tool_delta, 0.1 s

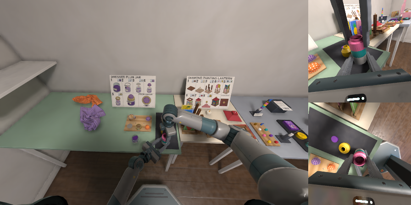R 80 665 332, 0 100 0, 25 0 -97, 53. L 79 728 330, 69 31 65, 69 0 -73, 50. Base. Camera 747, 0 71 71, 100 0 0

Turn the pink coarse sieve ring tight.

R500500500500500501518 L500500500502500500491 B500500500
